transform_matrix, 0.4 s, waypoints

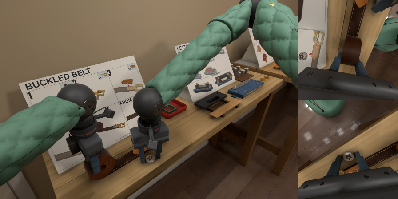R 542 -248 15, 0 0 -100, 66 76 0, 44. L 654 -108 59, 0 1 -100, -93 36 0, 38. Camera 325 102 470, 46 -74 -50, -86 -51 -2
right matrix: -0.755 0.655 0.001 0.542 0.655 0.755 0.003 -0.248 0.001 0.003 -1.000 0.015; gripper: 0.044
left matrix: -0.359 -0.934 0.002 0.654 -0.933 0.359 0.007 -0.108 -0.007 0.000 -1.000 0.059; gripper: 0.038

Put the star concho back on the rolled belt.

right matrix: -0.756 0.655 0.001 0.543 0.655 0.756 0.003 -0.248 0.001 0.003 -1.000 0.015; gripper: 0.001
left matrix: -0.358 -0.934 0.000 0.654 -0.934 0.358 0.004 -0.108 -0.004 0.001 -1.000 0.059; gripper: 0.000
